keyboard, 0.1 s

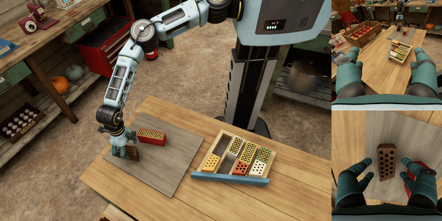R -257 746 438, 0 100 0, 30 0 95, 61, tips 19 -39 131, 19 38 131, -19 40 131, -19 -39 131. L 493 484 301, -93 36 -5, -1 12 99, 112, tips 19 66 131, 19 -66 131, -19 -66 131, -19 66 131. Base. Camera 824, -10 76 64, 99 13 0

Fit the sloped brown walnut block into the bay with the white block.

R> f1
